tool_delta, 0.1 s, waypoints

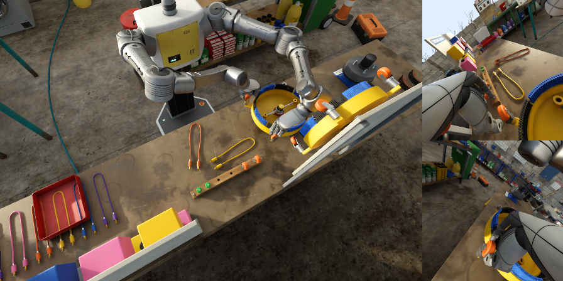R 197 892 709, -2 100 0, 89 2 45, 18, tips 15 26 134, 18 72 135, 7 48 68, -11 46 60. L 318 856 477, -1 100 0, 89 1 46, 35, tips 13 -15 134, 16 -86 135, 7 -47 80, -11 -44 71. Base. Camera 1024, 0 90 44, 100 0 0

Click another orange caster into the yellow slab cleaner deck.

R500500514500500500485t500541483i505462481m500499501r500499501 L500500500500500500499t500501500i500499500m500500500r500500500 B500500500
